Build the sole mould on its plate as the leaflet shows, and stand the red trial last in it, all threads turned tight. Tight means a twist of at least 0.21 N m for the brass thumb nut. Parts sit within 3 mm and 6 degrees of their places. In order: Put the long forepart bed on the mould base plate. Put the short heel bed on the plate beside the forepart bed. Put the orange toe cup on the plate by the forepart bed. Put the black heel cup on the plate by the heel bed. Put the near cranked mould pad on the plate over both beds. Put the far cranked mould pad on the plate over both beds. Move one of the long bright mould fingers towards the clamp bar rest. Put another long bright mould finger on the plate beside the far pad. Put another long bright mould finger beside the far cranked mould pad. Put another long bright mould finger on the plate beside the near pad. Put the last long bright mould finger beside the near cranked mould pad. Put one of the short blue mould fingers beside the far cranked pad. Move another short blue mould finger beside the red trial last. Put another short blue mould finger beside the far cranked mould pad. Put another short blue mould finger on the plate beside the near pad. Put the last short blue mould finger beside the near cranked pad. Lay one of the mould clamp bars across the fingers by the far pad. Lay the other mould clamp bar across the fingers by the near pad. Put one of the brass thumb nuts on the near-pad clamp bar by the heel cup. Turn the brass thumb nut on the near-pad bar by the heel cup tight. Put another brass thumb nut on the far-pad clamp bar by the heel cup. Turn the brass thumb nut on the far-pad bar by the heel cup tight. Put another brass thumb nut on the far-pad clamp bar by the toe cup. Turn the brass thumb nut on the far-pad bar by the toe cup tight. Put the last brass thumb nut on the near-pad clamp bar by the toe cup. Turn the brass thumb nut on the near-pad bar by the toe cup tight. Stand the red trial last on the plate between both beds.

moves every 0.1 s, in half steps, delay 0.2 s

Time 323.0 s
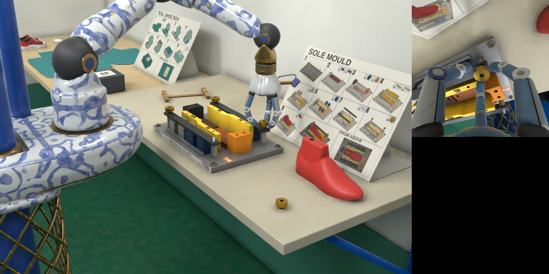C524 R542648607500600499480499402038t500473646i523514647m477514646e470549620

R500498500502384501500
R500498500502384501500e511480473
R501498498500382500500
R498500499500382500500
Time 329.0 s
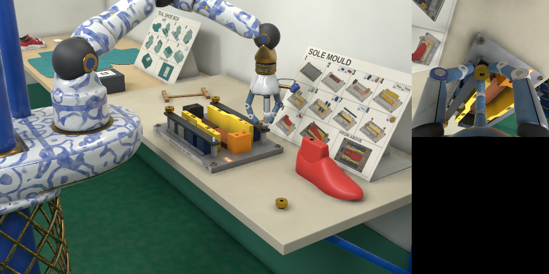C524 R542648607500600499415499448033t500477645i522513646m479513646e468554625

R500500500500492500500
R500500500500450500500i499500500e501494496
R500498500500406500500
R500498497500386500500i499499500
R500500497500384500500t500499500i501500500
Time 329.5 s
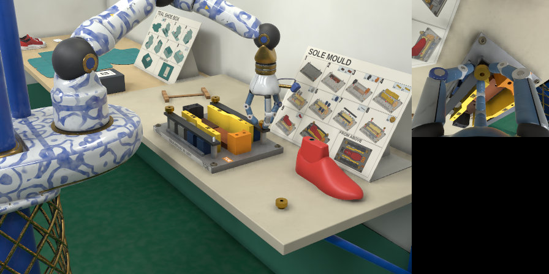C524 R541648607500600499432499427033t500477645i521514646m479513646e469552623

R501498498500382500500t500497501m499500501e507478478
R500498500500384500500t500496501i502500501m498500501
R500498500502384501500i502500501
R501498498502382501500t500498501
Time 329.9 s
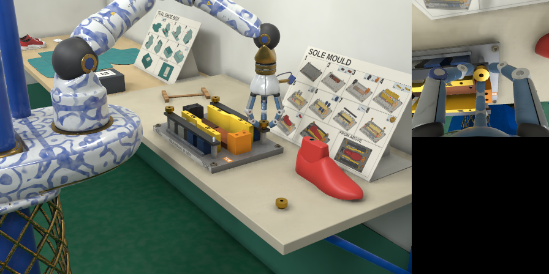C524 R542648607500600499513499401035t500476645i522514646m478513646e470547618

R501498498501384498500m499501500e510480475
R500500500501384498500
R499500502500384500500
R500498500500384500500
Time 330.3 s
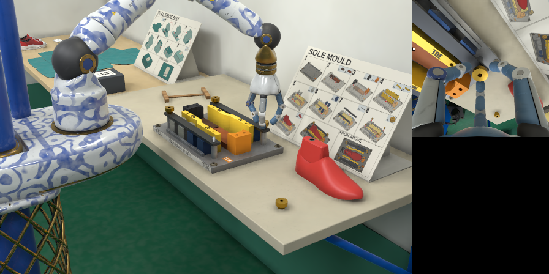C524 R542648607500600500586500449038t500473647i523513647m477513646e472542611

R501498498500384500500
R501498498500384500500
R498500499500384500500e509490472
R498498499500384500500
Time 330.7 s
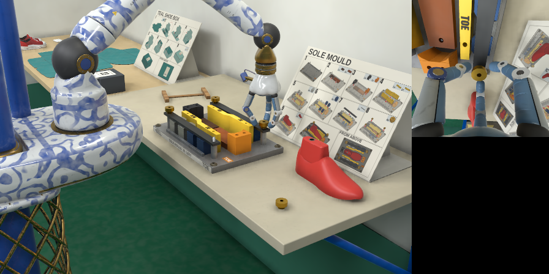C524 R542648607500600500594500535038t500473647i523513647m476514646e475538604

R500498500499384502500
R500500500499384502500
R500500500500384500500
R500500500502382501500
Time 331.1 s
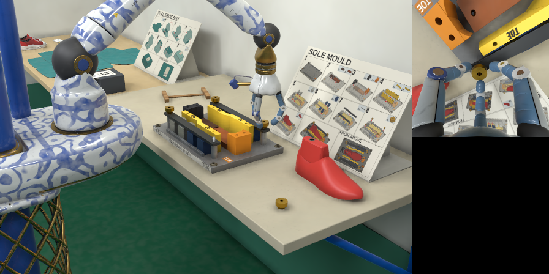C524 R542648607499600499531501595038t500473647i523513647m476514646e477536597

R500500500502384501500e510496470
R500500500500384500500
R498498499500384500500
R498498499500384500500t500503500i497498500m502499500
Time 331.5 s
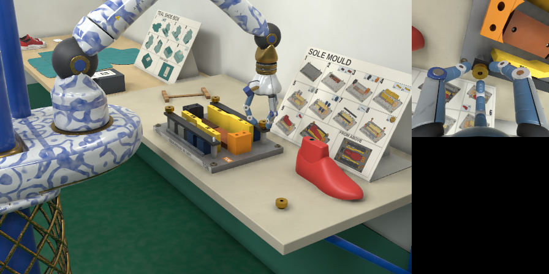C524 R542648607499600499445500583038t500473647i523513647m476514646e480535590

R501500498501382498500t500508500i492496500m507496500
R500500500502392501500t500512500i489494500m510494500
R500498500502434501500t500508500i496498500m510494500
R500498500500478500500t500501498i496497497m502499498
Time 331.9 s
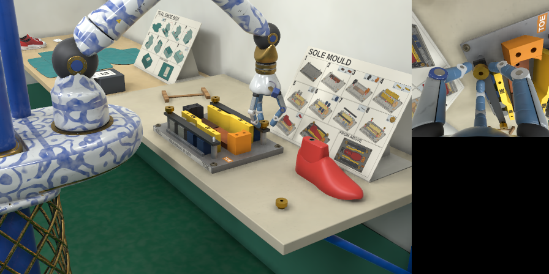C524 R542648607500600499400500510030t500478647i520512647m480512647e482535582

R499500502t500505496i490493493m507496495
Rt500507495i488492493m508496494
R500498500501508498500t500510496i487492494m510495495
R500498500501550498500e493496519
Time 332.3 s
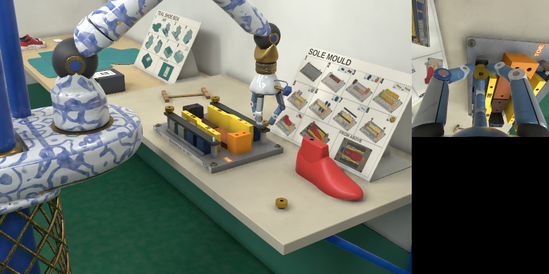C524 R542648607499600499400499490025t500480646i518511647m483510646e483535581

R499498502500594500500i487493494
R499498502500612500500i486493494m510494496
R499498502500616500500t500511496i484493493m511493495
R499498502500618500500t500513495i482492492m512492494
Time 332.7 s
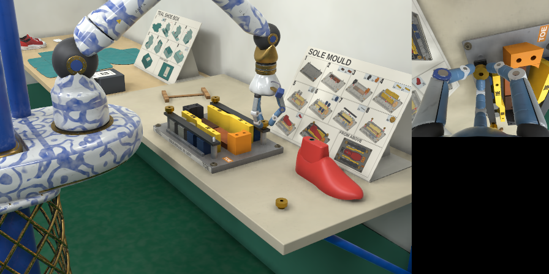C524 R542648607500600499407500538024t500480646i519509647m484510645e481535586

R500498503500618500500t500514494i482492491m513492493
R500498503500618500500e488506539
R500500503500618500500t500513494i482492491
R500500503500616500500
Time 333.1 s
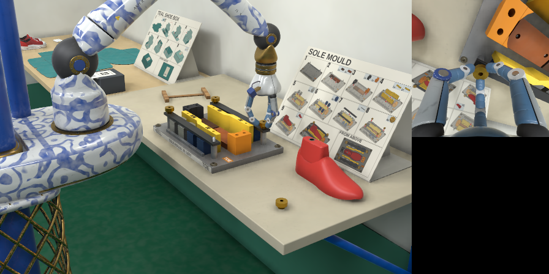C524 R542648606500600500472500596023t500480646i518509647m484509646e478535594

R500498503500618500500
R499498504500618500500e488512539
R499498504500616500500
R502500504500616500500
